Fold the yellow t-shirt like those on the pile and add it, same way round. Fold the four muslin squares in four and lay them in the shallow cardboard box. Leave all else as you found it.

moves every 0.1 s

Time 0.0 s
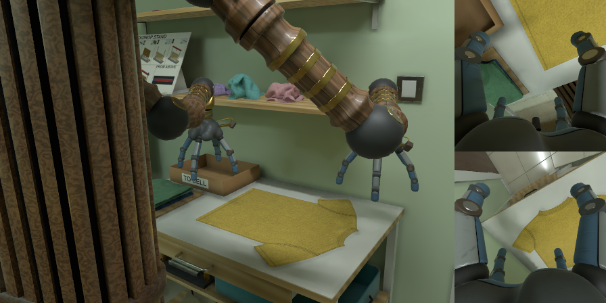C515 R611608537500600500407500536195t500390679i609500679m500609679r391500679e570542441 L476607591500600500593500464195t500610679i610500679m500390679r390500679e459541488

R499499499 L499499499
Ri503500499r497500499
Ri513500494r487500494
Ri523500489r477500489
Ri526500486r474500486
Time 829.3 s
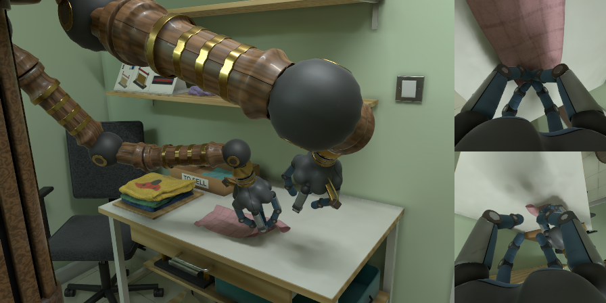C515 R549603501487581557418458540045t500467679i532500679m500532679r468500679e524515367 L523637532528593525500474596004t500513673i511504671m498489672r485501674e402574541

L498489500i481496488
L498490500t500488492
L499492501t500487492
L499495501m502520487
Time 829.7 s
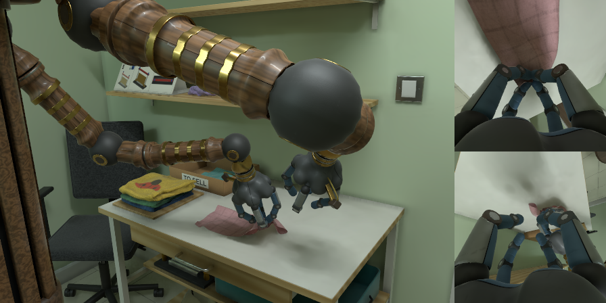C515 R549603501487581557418458540045t500467679i532500679m500532679r468500679e524515367 L522634532528593525500474596004t500513674i511504672m498489672r485501675e402573541

L499497500r525499483
Li480496487
hold
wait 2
L498495500
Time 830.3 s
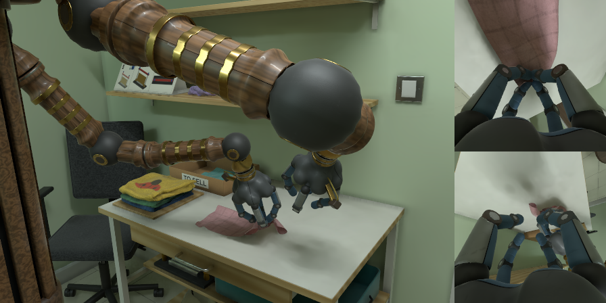C515 R549603501487581557418458540045t500467679i532500679m500532679r468500679e524515367 L522633532528593525500474596004t500513674i511504672m498489672r485501675e402573542

L498491501
L498487502
L498484503
L498482503
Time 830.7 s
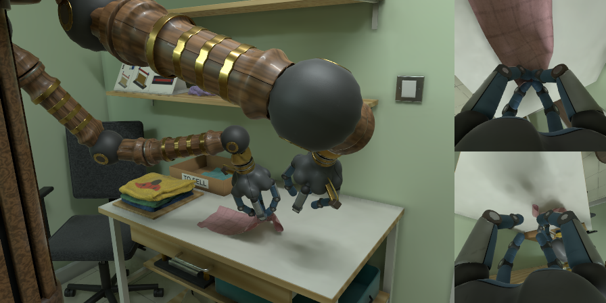C515 R549603501487581557418458540045t500467679i532500679m500532679r468500679e524515367 L522627533528593525500474596004t500513674i511504672m498489672r485501675e402573543

L498482502
L498482502
L497482503
L497483503
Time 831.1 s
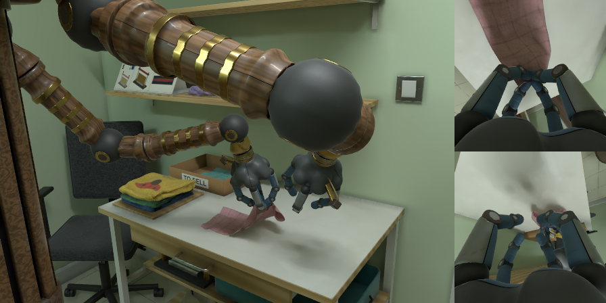C515 R549603501487581557418458540045t500467679i532500679m500532679r468500679e524515367 L522619534528593525500474596004t500513674i511504672m498489672r485501675e402572544

L497483503
L497483504
L497482504501501499500
L497482504501501498500
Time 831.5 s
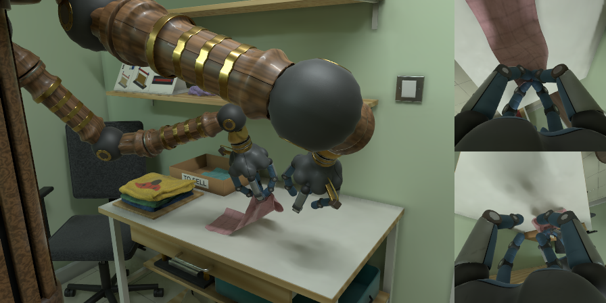C515 R549603501487581557418458540045t500467679i532500679m500532679r468500679e524515367 L521612536529592526501473596004t500513674i511504672m498489672r485501675e403571546

L497483504501501498500
L497483505502501498500
L497483505502501498500
L496483505501501499500
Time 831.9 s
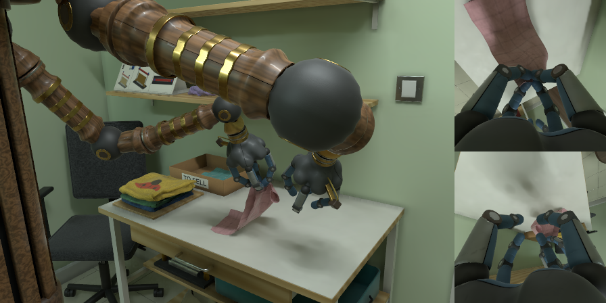C515 R549603501487581557418458540045t500467679i532500679m500532679r468500679e524515367 L520605538532591527502471596004t500513674i511504672m498489672r485501675e401571548

L496483505501501499500
L497483505502501498500
L496484505502501498500
L496485505501501498500
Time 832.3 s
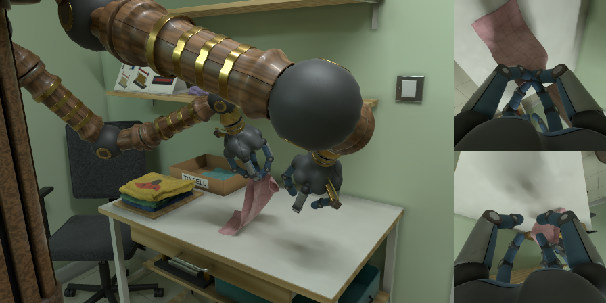C515 R549603501487581557418458540045t500467679i532500679m500532679r468500679e524515367 L519598540535589528502469595004t500513674i511504672m498489672r485501675e401570550

L497487505501501499500
L497490504501501499500
L498493502
L498496501
